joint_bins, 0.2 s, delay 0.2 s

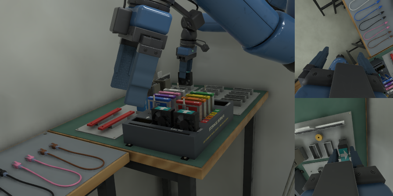R joints 8 26 66 1 -84 -8, 616 -289 68, 14 -1 -99, 0 -100 0, 39. L joints 50 0 131 0 -111 0, 322 503 236, 22 26 -94, 77 -64 0, 94. Torso joints 830. Base. Camera 48 850 352, 54 -79 -29, -84 -55 -7

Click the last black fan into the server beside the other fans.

128 129 126 128 129 128 0 128 128 128 128 128 128 255 128 128 128 128
